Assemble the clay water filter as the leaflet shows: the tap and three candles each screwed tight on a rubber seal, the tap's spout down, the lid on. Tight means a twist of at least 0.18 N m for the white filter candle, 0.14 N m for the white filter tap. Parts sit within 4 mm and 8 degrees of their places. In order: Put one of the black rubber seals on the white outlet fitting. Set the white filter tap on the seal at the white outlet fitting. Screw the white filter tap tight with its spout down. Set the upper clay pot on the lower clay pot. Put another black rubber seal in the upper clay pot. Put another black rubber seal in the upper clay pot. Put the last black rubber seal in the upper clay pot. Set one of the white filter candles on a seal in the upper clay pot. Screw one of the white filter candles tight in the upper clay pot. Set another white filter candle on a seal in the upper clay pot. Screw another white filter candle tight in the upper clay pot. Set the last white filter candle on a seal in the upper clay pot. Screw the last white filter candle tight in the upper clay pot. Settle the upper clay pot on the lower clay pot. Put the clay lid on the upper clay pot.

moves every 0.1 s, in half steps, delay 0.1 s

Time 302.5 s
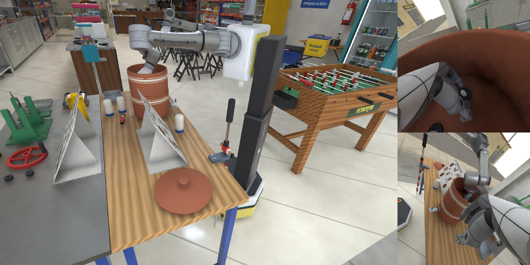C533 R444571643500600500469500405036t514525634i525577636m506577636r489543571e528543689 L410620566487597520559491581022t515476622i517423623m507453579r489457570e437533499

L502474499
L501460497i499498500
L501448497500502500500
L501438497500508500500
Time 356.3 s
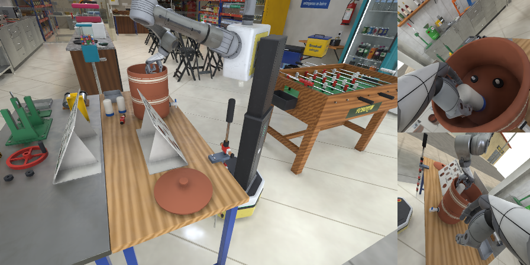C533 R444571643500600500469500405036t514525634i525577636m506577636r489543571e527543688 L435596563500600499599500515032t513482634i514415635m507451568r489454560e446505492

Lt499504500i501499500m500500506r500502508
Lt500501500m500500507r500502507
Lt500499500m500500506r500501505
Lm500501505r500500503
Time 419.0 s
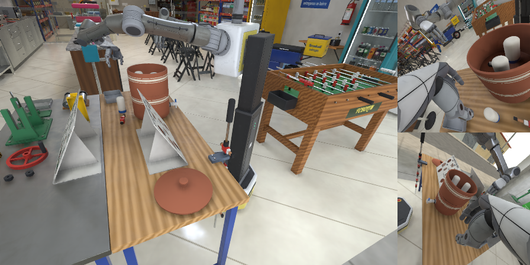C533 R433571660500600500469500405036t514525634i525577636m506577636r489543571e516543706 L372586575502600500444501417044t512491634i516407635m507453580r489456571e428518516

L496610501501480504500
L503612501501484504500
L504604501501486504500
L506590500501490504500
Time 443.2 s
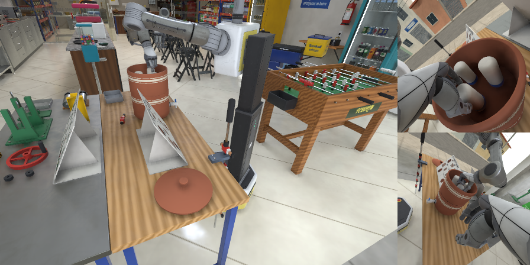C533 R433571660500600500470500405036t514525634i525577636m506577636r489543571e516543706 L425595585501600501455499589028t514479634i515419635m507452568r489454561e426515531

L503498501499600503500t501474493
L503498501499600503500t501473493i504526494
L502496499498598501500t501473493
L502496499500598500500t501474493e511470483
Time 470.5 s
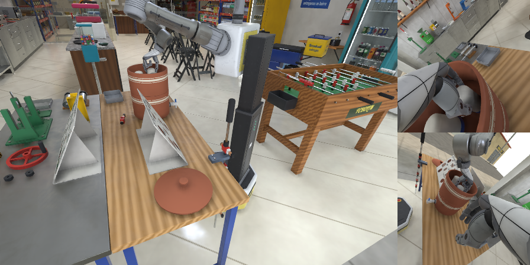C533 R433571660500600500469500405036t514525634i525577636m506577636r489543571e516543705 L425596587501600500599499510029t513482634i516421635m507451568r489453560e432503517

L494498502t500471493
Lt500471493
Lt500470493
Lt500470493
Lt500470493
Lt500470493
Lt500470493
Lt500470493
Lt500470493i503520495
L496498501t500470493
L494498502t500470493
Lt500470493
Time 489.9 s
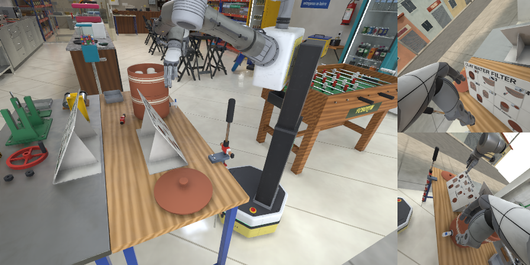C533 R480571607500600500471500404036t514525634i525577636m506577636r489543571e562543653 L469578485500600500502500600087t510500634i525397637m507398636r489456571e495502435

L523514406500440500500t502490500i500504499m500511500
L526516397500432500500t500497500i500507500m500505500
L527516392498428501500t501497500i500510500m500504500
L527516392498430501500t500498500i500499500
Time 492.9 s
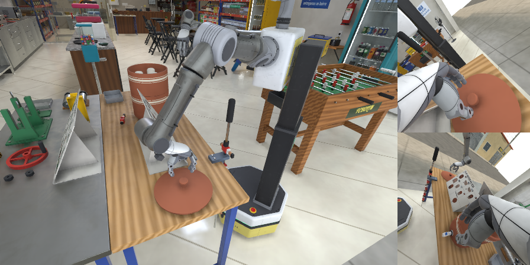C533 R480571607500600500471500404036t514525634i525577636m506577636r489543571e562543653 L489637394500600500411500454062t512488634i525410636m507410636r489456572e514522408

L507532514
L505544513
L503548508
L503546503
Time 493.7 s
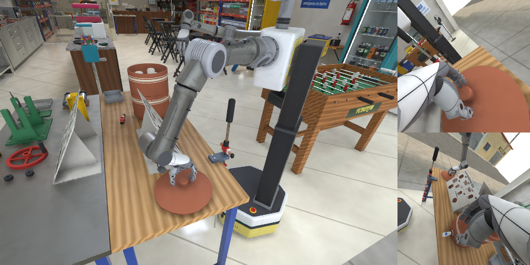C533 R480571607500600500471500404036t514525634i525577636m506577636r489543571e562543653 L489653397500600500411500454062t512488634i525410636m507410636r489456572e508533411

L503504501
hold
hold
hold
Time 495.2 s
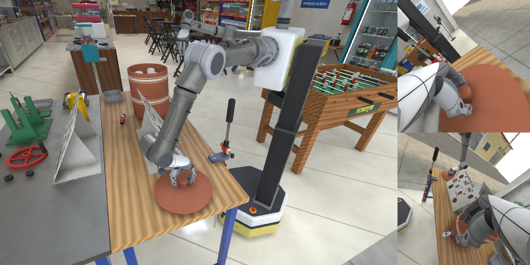C533 R480571607500600500471500404036t514525634i525577636m506577636r489543571e562543653 L489655397500600500411500454043t513480634i525421636m507422636r489456572e508534411

Lt501495500i500502500m500502500
Lt501495500m500500499
Lt501495500
Lt501495500
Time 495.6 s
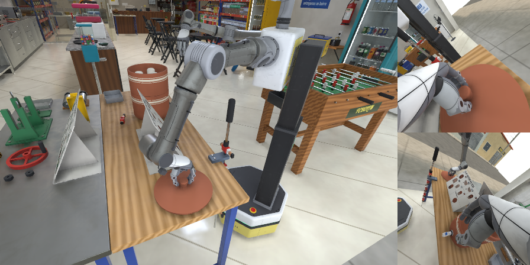C533 R480571607500600500471500404036t514525634i525577636m506577636r489543571e562543653 L489655397500600500411500454035t514475634i525423636m507424636r489456572e508534411

Lt500499500i500503499
Lt501488497i499510498m500507498r500500498
Lt502474492i499516496m499514496r500500497
Lt504464486i498521494m499518493r500500497
Lt504465486r500500497
Lt504465486i497521494m500517494r500500497
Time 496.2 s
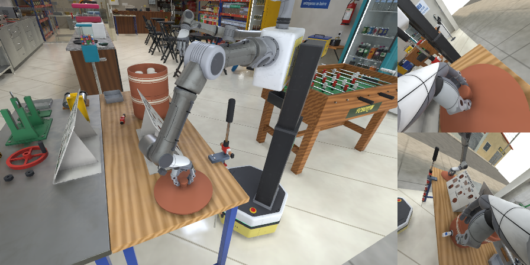C533 R480571607500600500471500404036t514525634i525577636m506577636r489543571e562543653 L489655397500600500411500454029t515471634i526425636m506426635r489456569e508535411

Lt503466486r500500497
Lt503466487r500500497
Lt503466486r500500497
Lt503466486r500499497
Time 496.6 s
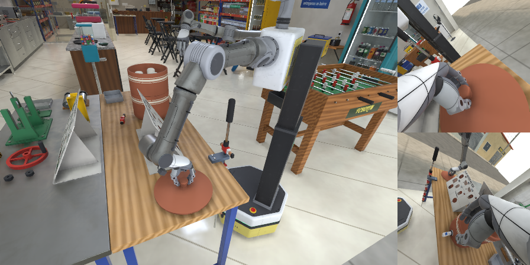C533 R480571607500600500471500404036t514525634i525577636m506577636r489543571e562543653 L489655397500600500411500454028t515470634i526425636m507426635r489456566e508534411

L504492501t503466486r500499497
L504488501t503466486
L504476499t503466486r500499498
L506464498t503466486
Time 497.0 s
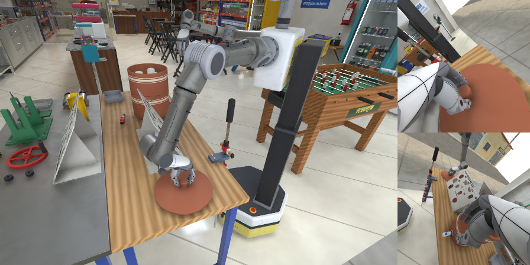C533 R480571607500600500471500404036t514525634i525577636m506577636r489543571e562543653 L489655397500600500411500454028t515470634i526425636m507426635r489455562e508534411

L507448495t503466486r499499499
L507428491t503465486r499499499
L507416489t503465486
L507414491t503465486
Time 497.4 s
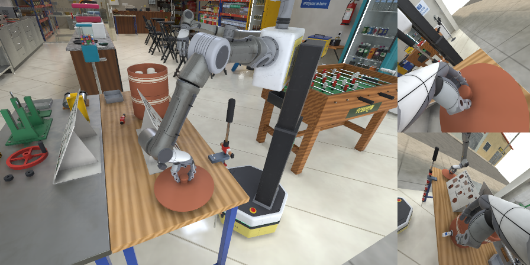C533 R480571607500600500471500404036t514525634i525577636m506577636r489543571e562543654 L490646395500600500411500454028t515470634i526426636m507426635r489454560e512527409

L507414495t503465486
L504412499t503465486
L504410499t503465486
L503408501t503465486
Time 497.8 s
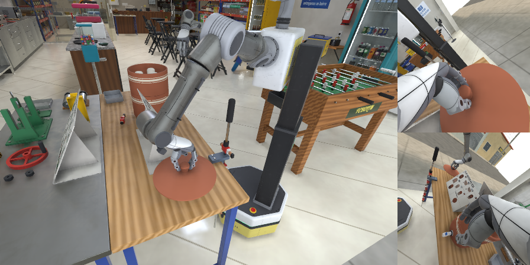C533 R480571607500600500471500404036t514525634i525577636m506577636r489543571e562543653 L491628394499600500411499454028t515470634i526426636m507426635r488454560e521515406

L503408503t503465486
L503410503t503465486
L503410501t503465486
L503410501t503465486
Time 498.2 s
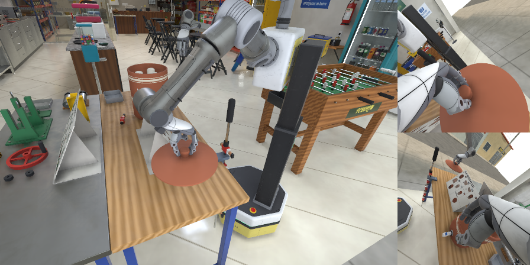C533 R480571607500600500471500404036t514525634i525577636m506577636r489543571e562543653 L491610394499600500411499454028t515470634i526426636m507426635r488454560e530507404

L503410503t503465486
L502410510t503465486
L496416525500496500500t503465486
L490422542499494498500t503465486
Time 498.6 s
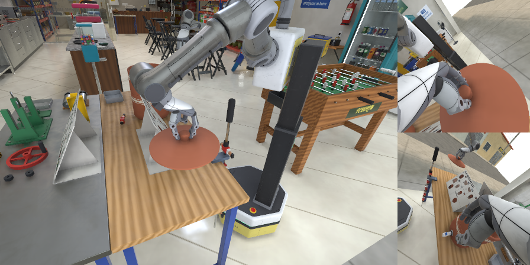C533 R480571607500600500471500404036t514525634i525577636m506577636r489543571e562543653 L490592394499600500411499454028t515470634i526426636m507426635r488454560e538500404

L479436565501492497500t503465486
L471450585502490499500t503465486
L468466599502490499500t503465486e480516499
L466474606502490499500t503465486
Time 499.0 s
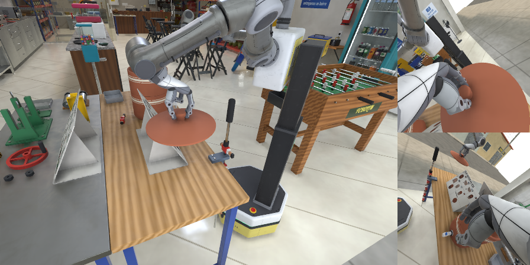C533 R480571607500600500471500404036t514525634i525577636m506577636r489543571e562543653 L485579407500600500414500449028t515470634i526426636m507426635r488454560e539498405

L465480609501488502500t503465486
L465480609501486502500t503465486
L465480609503488501500t503465486
L467480608502488499500t503465486
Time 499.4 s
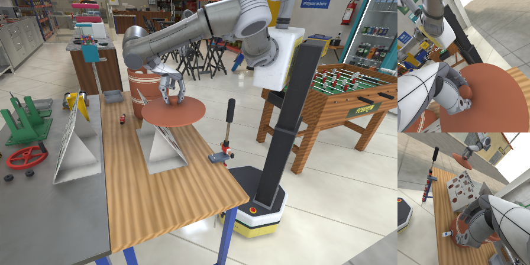C533 R480571607500600500471500404036t514525634i525577636m506577636r489543571e562543653 L477576430500600499419499442028t515470634i526426636m507427635r488454560e534501405

L466480610502488499500t503465486
L466480610503488501500t503465486
L466480610503488501500t503465486
L465478609503488501500t503465486
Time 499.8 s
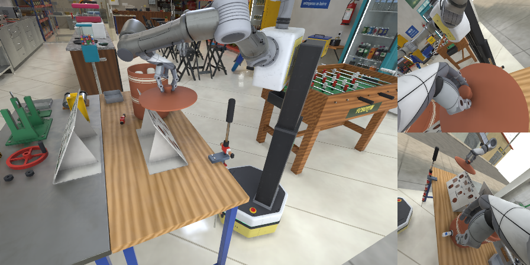C533 R479571607500600500471500404036t514525634i525577636m506577636r489543571e562543653 L469573453500600499424500435028t515470634i526426636m507427635r488454560e523507408

L465478609503488501500t503465486
L466480610503488501500t503465486
L466480610503486501500t503465486e428532548
L465478609503486501500t503465485
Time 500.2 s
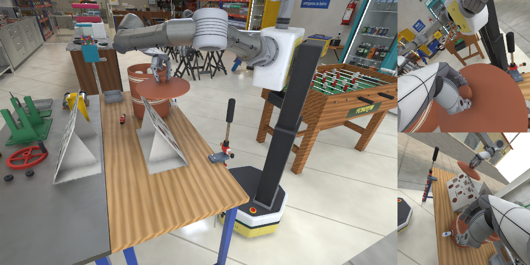C533 R480571607500600500471500404036t514525634i525577636m506577636r489543571e562543653 L460570477501600499430500429028t515470634i526426636m507427635r488454560e509515414

L465478609503488503500t503465486
L466480610503488503500t503465486i497521493m500514494
L466478610503488501500t503466486
L466478610503488501500t503465486
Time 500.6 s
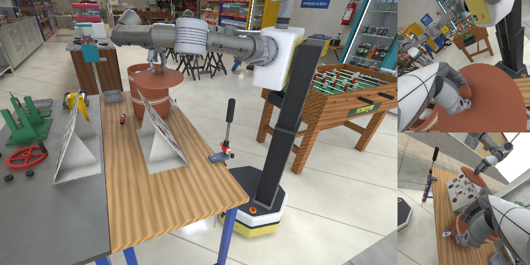C533 R480571607500600500471500404036t514525634i525577636m506577636r489543571e563543654 L452568500501600499437500422027t515470634i526426636m507428635r488454560e495521426

L465482613501488502500t503465486
L465484615501488502500t503465486
L464486617503488503500t503465486
L462488618503486503500t503465486
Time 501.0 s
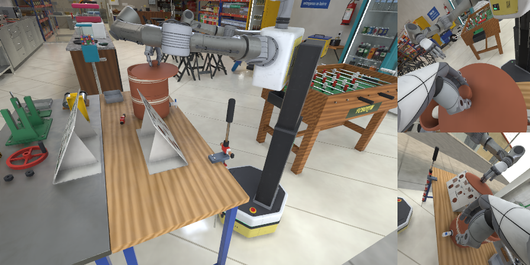C533 R479571607500600500471500404036t514525634i525577636m506577636r489543571e563543654 L443566524502600499444500417027t515470634i527426636m507428635r488454560e482525443

L462490618501486504500t503465486e461506610
L464490617501486504500t503465486e465506619
L464488617501488504500t503465486e472504627
L465490615501488502500t503465486e483504630
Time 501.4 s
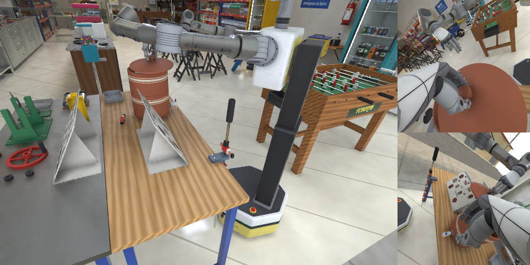C533 R479571607500600500471500404036t514525634i525577636m506577636r489543571e563543654 L434566549501600499453500412027t515470634i527426636m507428635r488454560e474527465

L471492602503488503500t503465486e490504619
L477494583501490504500t503465486e499508603
L486492554501494504500t503465486e503506578
L494492530t503465486e505504554
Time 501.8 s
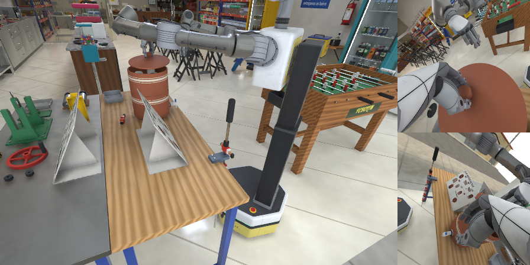C533 R479571607500600500471500404036t514525634i525577636m506577636r489543571e563543654 L426566571502600499460500408027t515470634i527426636m507428635r488454560e472528489

L500492513501498504500t503465486e503504533
Lt503465486e502502518
L506490500t503465486
Lt503465486
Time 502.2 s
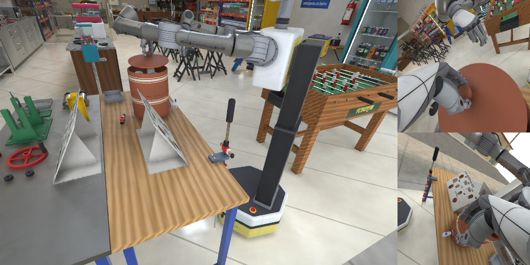C533 R480571607500600500471500404036t514525634i525577636m506577636r489543571e562543654 L425567575500600500462500408027t515470634i527426636m507428635r488454560e472528493

Lt503465486
Lt503465486
Lt503465486
L508490499t503465486
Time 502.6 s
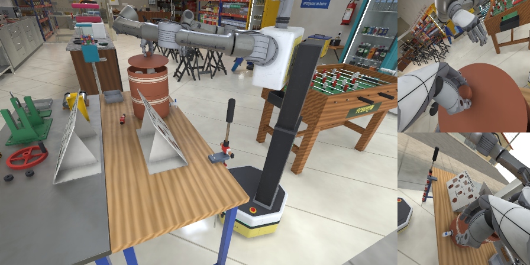C533 R479571607500600500471500404036t514525634i525577636m506577636r489543571e563543654 L425567575500600500462500408027t515470634i527426636m507428635r488454560e472528493

Lt504465486
Lt504465486
Lt504465486
L508490499t504465486
L508492497t504465486
L504496494498500501500t504465486
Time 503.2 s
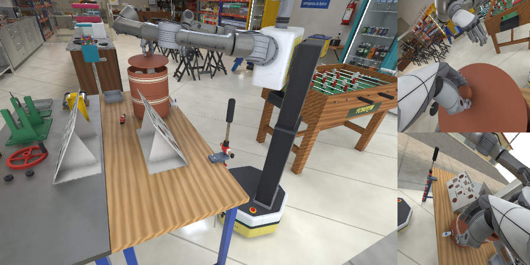C533 R479571607500600500471500404036t514525634i525577636m506577636r489543571e563543654 L425567575500600500462500408027t515470634i527426636m507428635r488454560e472528493

L502500489494500500500t504465486
L502506487490500502500t504465486
L502508489491500503500t504465486
L504510492494500502500t504465486
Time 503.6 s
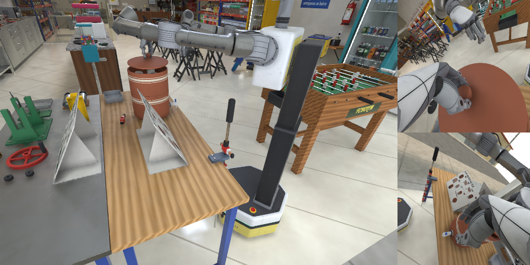C533 R479571607500600500471500404036t514525634i525577636m506577636r489543571e563543654 L424569572500600495462496408027t515470634i527426636m507428635r488454560e472528493

L505508496496500501500t504465486
L506504498t504465486
L506498500t504465486
Lt504465486
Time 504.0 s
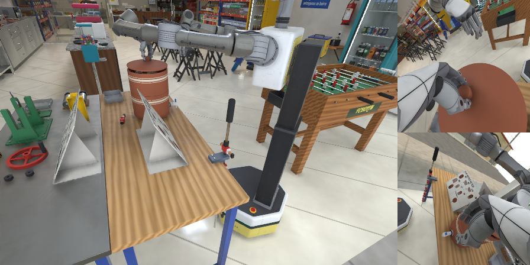C533 R479571607500600500471500404036t514525634i525577636m506577636r489543571e563543654 L423573571499600492462492408027t515470634i527426636m507428635r488454560e472529494

Lt504465486
Lt504465486
Lt504465486
Lt504465486
Lt504465486
L508490499t504465486
Lt504465486i496521493
Lt504465486
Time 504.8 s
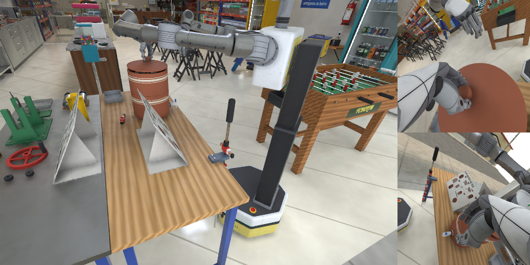C533 R479571607500600500471500404036t514525634i525577636m506577636r489543571e563543654 L423573571499600492462492408027t515470634i527426636m507428635r488454560e472529493

Lt504465486
Lt504465485
Lt504465485
L506492500t504465486
L506494500t504465486
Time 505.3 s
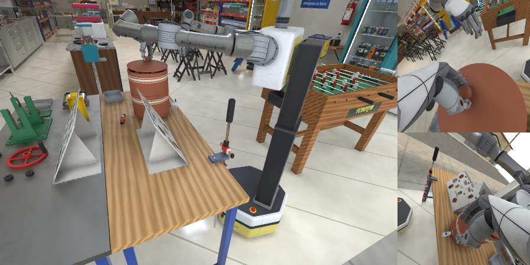C533 R479571607500600500471500404036t514525634i525577636m506577636r489543571e563543654 L424573571499600492462492408027t515470634i526426636m507428635r488454560e472529493

L506498500t504465486
L506500500499500498500t504465485
L506500500t504465485
L506500500t504465485
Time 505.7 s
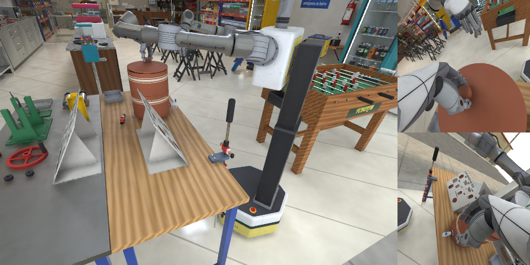C533 R479571607500600500471500404036t514525634i525577636m506577636r489543571e563543654 L423575571500600492462492408027t515470634i526426636m507428635r488454560e472530494

L508500499t504465485
L508500499t504465486
L506498500t504465486
L506498500t504465486
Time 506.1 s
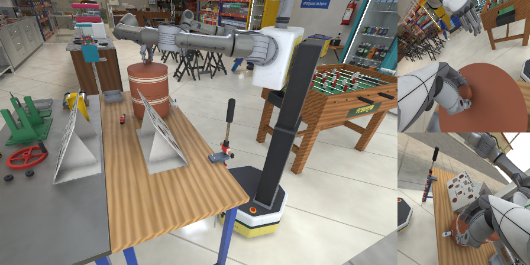C533 R479571607500600500471500404036t514525634i525577636m506577636r489543571e563543654 L423577571500600492462492408027t515470634i526426635m507428635r488454560e471531494

Lt504465486
Lt504465486
Lt504465486
Lt504465486i497520494
Lt504465486
L506494500t504465486
L506492500t504465486
L506488500t504465486
L504486501t504465486
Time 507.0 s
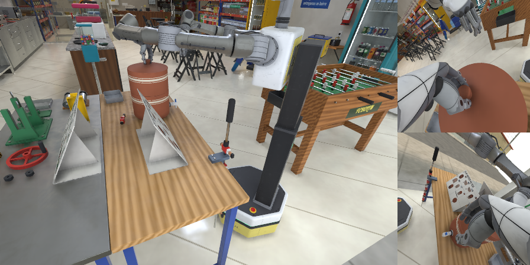C533 R479571607500600500471500404036t514525634i525577636m506577636r489543571e562543653 L423577571500600492462492408027t515470634i526426635m507428635r488454560e472532494

Lt504465486
L504488501t504465486
L504490501t504465486
L504494501t504465486
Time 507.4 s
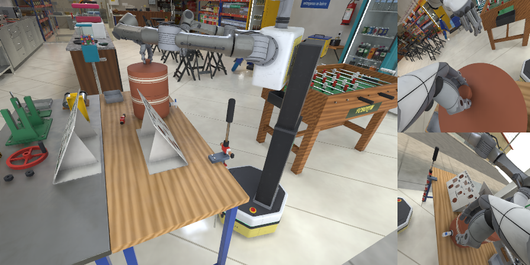C533 R480571607500600500471500404036t514525634i525577636m506577636r489543571e563543654 L423576571500600492462492408027t515470634i526426636m507428635r488454560e472531495

L504496501t504465486
L506496500t504465486
Lt504465486
Lt504465486
Lt504465486
Lt504465486
